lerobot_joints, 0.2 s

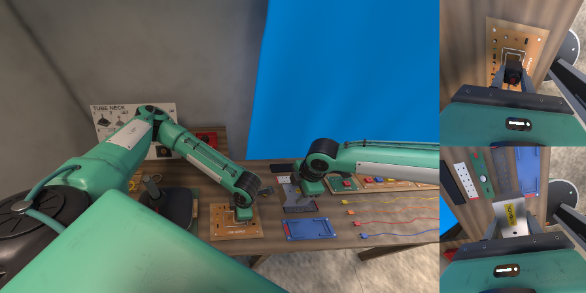R joints 101 25 -119 110 91 -64 -38, 502 -73 183, 0 0 -100, -86 -51 0, 56. L joints 71 31 -106 122 61 -78 37, 384 83 80, 1 1 -100, -86 -51 -1, 34. Torso joints 687. Base. Camera 127 37 728, 60 31 -73, 46 -89 0
{"right_j1.pos": 100.6, "right_j2.pos": 24.8, "right_j3.pos": -118.8, "right_j4.pos": 110.4, "right_j5.pos": 90.6, "right_j6.pos": -63.7, "right_j7.pos": -37.6, "right_grip.pos": 50, "left_j1.pos": 71.0, "left_j2.pos": 31.1, "left_j3.pos": -106.2, "left_j4.pos": 122.2, "left_j5.pos": 61.1, "left_j6.pos": -78.4, "left_j7.pos": 37.4, "left_grip.pos": 31, "t1.pos": 687.3, "forward.pos": 0.0, "left.pos": 0.0, "turn_left.pos": 0.0}

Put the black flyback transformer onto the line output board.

{"right_j1.pos": 100.6, "right_j2.pos": 24.8, "right_j3.pos": -118.8, "right_j4.pos": 110.4, "right_j5.pos": 90.6, "right_j6.pos": -63.7, "right_j7.pos": -37.6, "right_grip.pos": 41, "left_j1.pos": 69.6, "left_j2.pos": 31.0, "left_j3.pos": -107.0, "left_j4.pos": 120.9, "left_j5.pos": 59.4, "left_j6.pos": -77.3, "left_j7.pos": 36.9, "left_grip.pos": 0, "t1.pos": 687.5, "forward.pos": 0.1, "left.pos": 0.1, "turn_left.pos": 0.0}
